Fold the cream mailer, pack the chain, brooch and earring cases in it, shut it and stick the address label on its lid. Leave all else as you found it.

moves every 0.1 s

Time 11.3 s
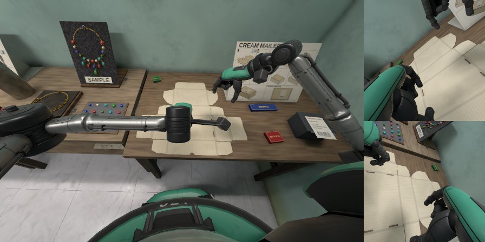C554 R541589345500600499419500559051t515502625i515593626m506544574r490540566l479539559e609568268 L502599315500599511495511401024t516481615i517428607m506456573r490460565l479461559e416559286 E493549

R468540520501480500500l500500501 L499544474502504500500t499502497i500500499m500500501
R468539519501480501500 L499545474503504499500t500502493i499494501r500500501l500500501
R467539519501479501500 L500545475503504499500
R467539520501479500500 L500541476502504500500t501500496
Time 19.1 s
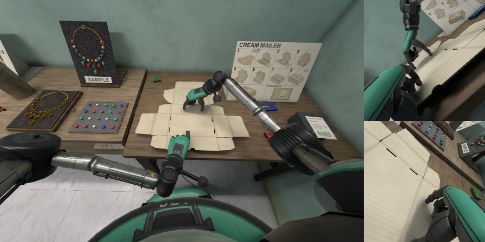C554 R516625359501600500401501511056t514499625i515595626m506544572r490541564l479539557e579579286 L503626309510590541479543412030t516484607i516422608m506456574r490460566l479461560e411571276 E493549

R518480470t501499500i500501500m500500503r500500502l500500502
R522489462
R515495474r500499501
hold
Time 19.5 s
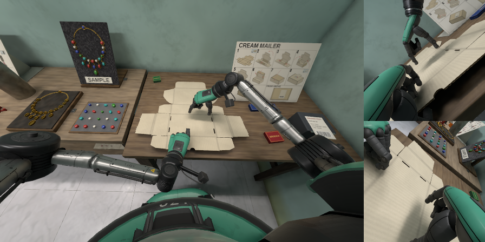C554 R523619348500600501401500512057t515498625i515596626m506544575r490541566l478539559e591580278 L503626311510590542479543412030t516484607i516422608m506456574r490460566l479461560e410571277 E493549

R500501500
R499500500500500500500
R503499494 L499500500
R508501486 L499500500
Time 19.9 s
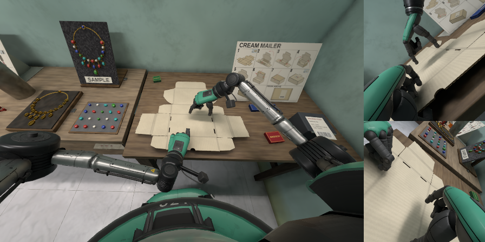C554 R523619346500600501401500512057t515498625i515596626m506544575r490540566l478539559e592579276 L503626310510591541479543412030t516484607i516422608m506456574r490460566l479461560e411571276 E493549

R512507480499499501500
R514513478 L500500501
R510519484 L500500501499500500500
R505522493
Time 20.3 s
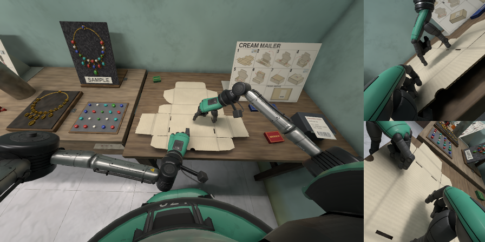C554 R528623339499600500401499511057t515498625i515596626m506544575r490540566l478539559e598580269 L503626311510591541479542412030t516484607i516422608m506456574r490460566l479461560e410571276 E493549

R501521499
R500518500
R500516499t499500500 L501491504499500500500
Rt498501500i500501499 L501479510497499501500t500499499
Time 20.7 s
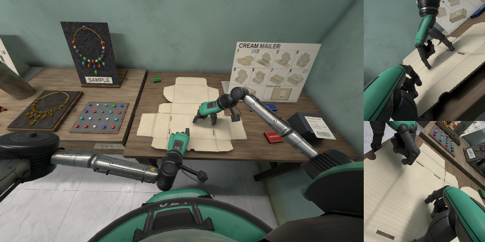C554 R528628339499600501401499511058t516496624i515595626m506544575r490540566l478539559e597581269 L503625312510591541479542412031t516485608i516422608m506456574r490460566l479461560e411570277 E493549

R502514499t498502500 L501474518496497501500
L500476523495496501500e501486511
Rt498503500 L498483527495496501500e502486510
L495490531494495501500t500498498e501488508
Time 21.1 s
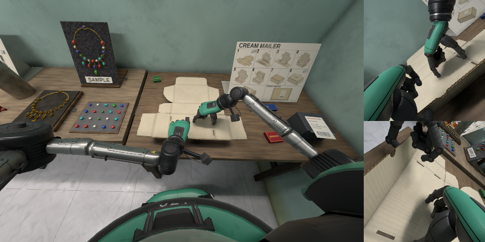C554 R528628339500600501401500511059t516496624i515596625m506544575r490540566l478539559e597581269 L503616320507593536483536408031t516485608i516422608m506456574r490460566l479461560e411565281 E493549

Rt498503501 L491498531493495501500e499490505
Rt498503501 L487504530492496502500t499497498
Rt498504501 L486510529492498502500
L489514527492499501500
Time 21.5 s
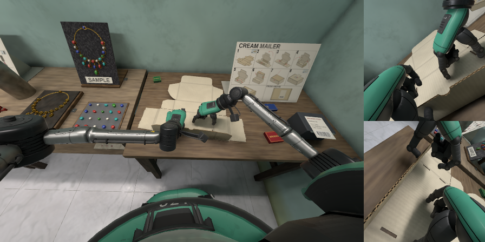C554 R528628339501600501401500512060t514496624i514598625m506544575r490540566l478539559e597581270 L498617331504597526487526404029t517483607i516422608m506456574r490460566l479461560e410562282 E493549

Ri502498501 L493512519494499501500t498499499
Rt500505501
Ri502497501 L501496498502500500500t498500499
Ri503497501 L505485489506500500500t498500499
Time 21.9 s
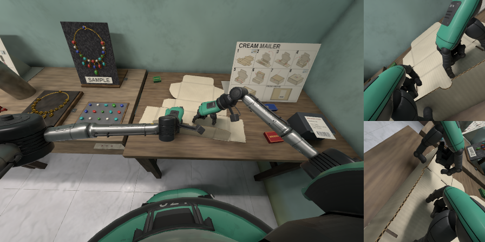C554 R528628339501600501401500512060t514496624i514598625m506544575r490540566l478539559e597581269 L497619334503598522488522403029t516483606i516422608m506456574r490460566l479461560e410561282 E493549

Rt501506501i503496501 L505475486506500499500e497494502
L503469488e496489503
Ri502496501 L501477493t500501500
Rt500507501i502495501 L501491497
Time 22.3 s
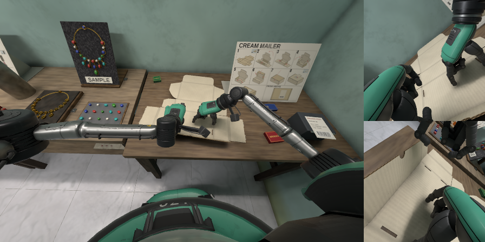C554 R528628339500600501401500512060t515496624i515598625m506544575r490540566l478539559e597581269 L498608329504596528488528405028t515482606i516422608m506456574r490460566l479461560e408558283 E493549

Lt501501501
Lt501501500
Rt500508501i502494502
hold
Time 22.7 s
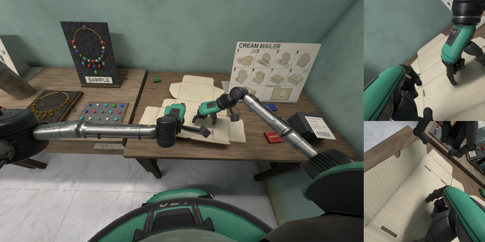C554 R528628339500600501401500512060t515496624i515598625m506544575r490540566l478539559e597581269 L498607328504596527488528405030t516484607i516422608m506456574r490460566l479461560e408558283 E493549

Ri502493502 L501501502
Rt500509501
Ri502492501 L501501502
hold
Rt500510501 L501501501
Ri501492501
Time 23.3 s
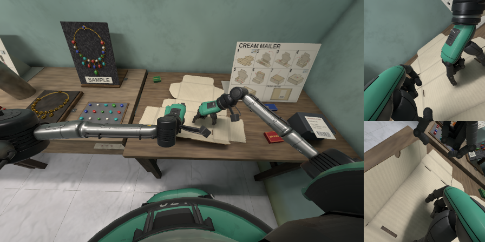C554 R528628339500600501401500512060t515496624i515598625m506544575r490540566l478539559e597581269 L498607329504596527488528405030t516484607i516422608m506456574r490460566l479461560e409558283 E493549

R502508498t500509501 L501502502501503502500t499504505i499497505
R501491499499500501500t501510498i500489495 L500504504503511506500t499509511i499491513
R500473502500501500500t501513493i500486490 L498506505505518510500t500511515i500492515
R500460508501504500500t501513484i500489484 L497506504506521512500t501507511e491485500
